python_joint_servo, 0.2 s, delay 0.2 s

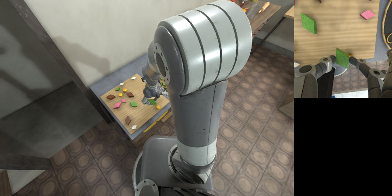R joints -55 17 -32 131 0 40 57, 422 154 103, 3 -4 -100, 60 -80 5, 31, tips 0 -30 176, 30 114 165, 0 25 178, -30 113 165. Torso joints 728. Camera 9 162 783, 53 4 -84, 7 -100 0
arm.servo_j([-0.956, 0.289, -0.565, 2.285, 0.002, 0.707, 1.000])
arm.gripper.move(0.031)
arm.move_thumb(0.000, -0.030, 0.176)
arm.move_index(0.030, 0.114, 0.165)
arm.move_middle(0.000, 0.025, 0.178)
arm.move_ring(-0.030, 0.113, 0.165)
torso.move(0.728)

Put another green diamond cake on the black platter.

arm.servo_j([-0.655, 0.386, -0.515, 2.128, 0.057, 0.759, 0.413])
arm.gripper.move(0.017)
arm.move_thumb(0.000, -0.027, 0.175)
arm.move_middle(0.000, 0.021, 0.177)
